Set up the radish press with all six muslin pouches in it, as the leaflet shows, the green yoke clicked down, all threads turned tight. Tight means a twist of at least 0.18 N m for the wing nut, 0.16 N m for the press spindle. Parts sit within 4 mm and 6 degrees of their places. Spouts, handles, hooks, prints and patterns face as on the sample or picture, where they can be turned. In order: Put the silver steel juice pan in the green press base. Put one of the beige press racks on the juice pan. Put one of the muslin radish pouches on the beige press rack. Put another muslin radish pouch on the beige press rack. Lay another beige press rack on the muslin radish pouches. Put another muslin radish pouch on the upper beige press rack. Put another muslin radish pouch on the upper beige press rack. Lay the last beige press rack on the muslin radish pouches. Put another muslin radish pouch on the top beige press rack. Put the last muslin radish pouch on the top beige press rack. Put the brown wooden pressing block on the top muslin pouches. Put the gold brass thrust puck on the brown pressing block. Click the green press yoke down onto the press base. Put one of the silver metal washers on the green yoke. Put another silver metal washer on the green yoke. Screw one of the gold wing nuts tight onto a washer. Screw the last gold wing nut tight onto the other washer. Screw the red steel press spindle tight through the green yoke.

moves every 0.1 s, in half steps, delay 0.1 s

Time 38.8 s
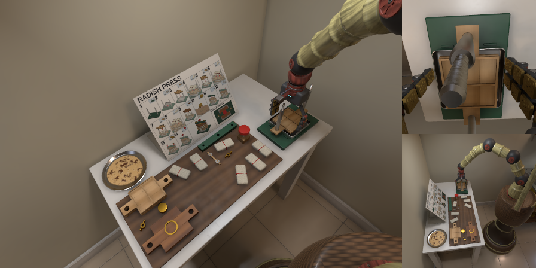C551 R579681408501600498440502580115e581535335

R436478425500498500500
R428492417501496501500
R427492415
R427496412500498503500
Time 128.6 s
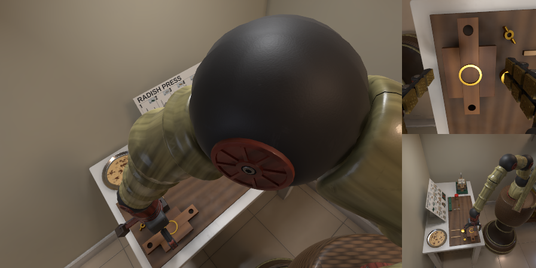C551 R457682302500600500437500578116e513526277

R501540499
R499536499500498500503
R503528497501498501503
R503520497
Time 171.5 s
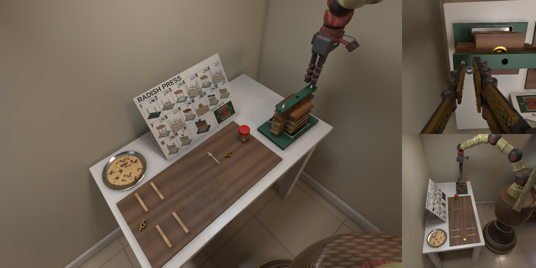C551 R602642426499600500422499437014e593525331

hold
R500500497
hold
hold
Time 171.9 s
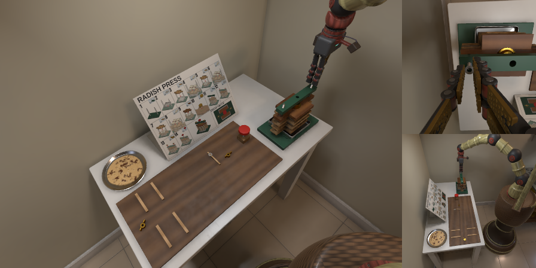C551 R603643427500600500422500437014e594527332

hold
hold
R497498497
hold
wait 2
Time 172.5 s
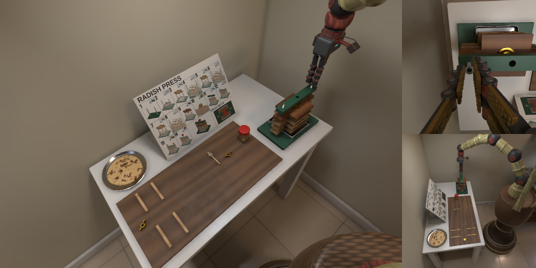C551 R603644427500600500422500437014e594527332

hold
R501500499
R501502499
R501502499
R501500499
hold
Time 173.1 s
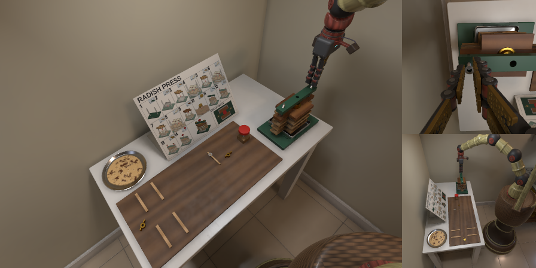C551 R603644427500600500422500437014e594527332

R502498496
R502498496
hold
hold
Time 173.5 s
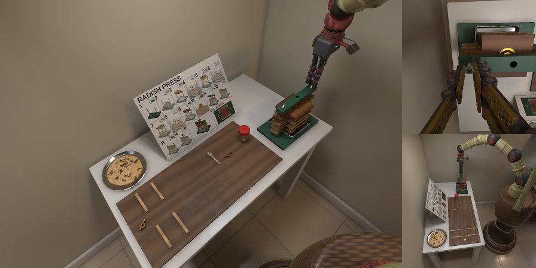C551 R603645427500600500422500437014e594527332

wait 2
R500498500
hold
R501500499
R500500497
R500500497
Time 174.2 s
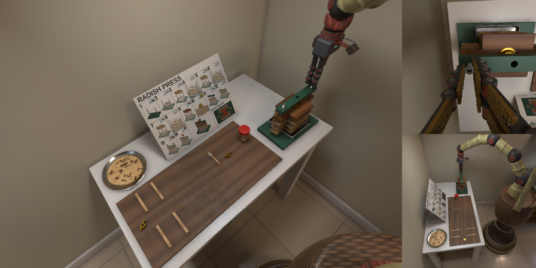C551 R603645427500600500422500437014e594527333

hold
R500500497
hold
R500500497
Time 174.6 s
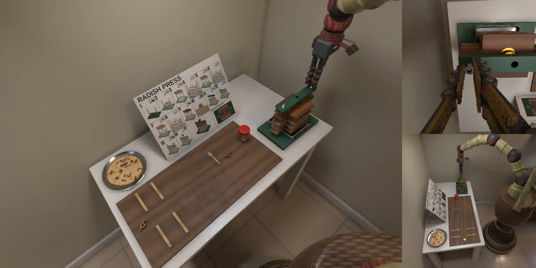C551 R603646427500600500422500437014e594528333

R501500499
R501504499
R501508499
R500508497
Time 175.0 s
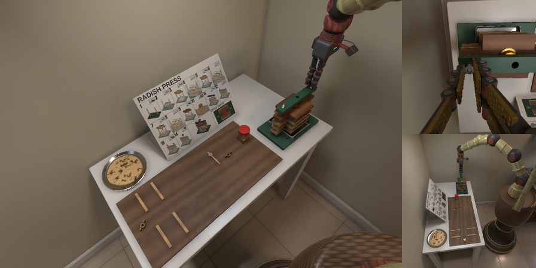C551 R603647427500600500422500437014e594528333

R500504497
R500504497
R500504497
hold
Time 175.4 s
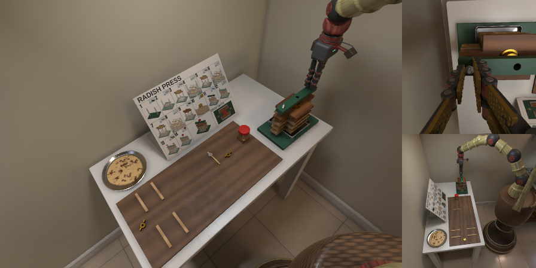C551 R603649427500600500422500437014e594529334

hold
hold
R501496499500500500510
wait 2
R500496497
hold
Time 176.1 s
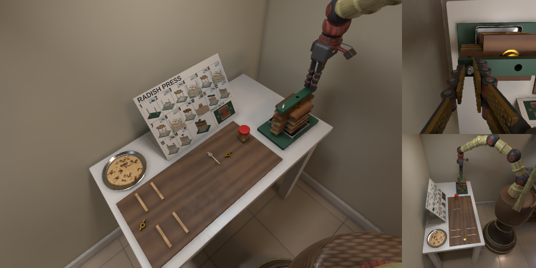C551 R603649427500600500422500437014e594529334

hold
hold
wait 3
R500478497
R496462496503498500505
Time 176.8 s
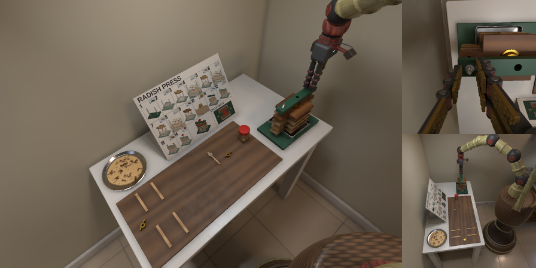C551 R603649427500600500422500437024e594529334

R478448488
R456454476500500500500
R429468465
R411488457
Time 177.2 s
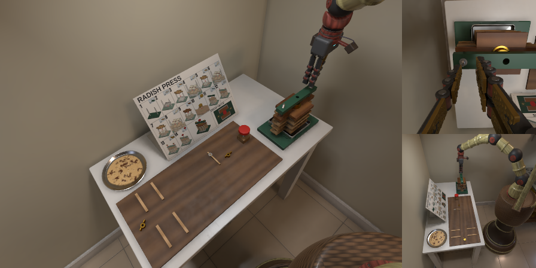C551 R599641425500600501423501437028e591524330

R399502452
R397504454
R399502452
R400504451
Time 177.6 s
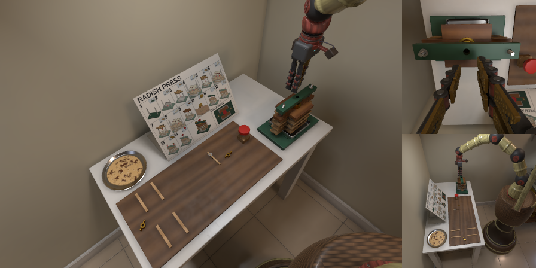C551 R579641416501600501422501437029e582518324

R403514454
R406528454
R410542455
R411548457
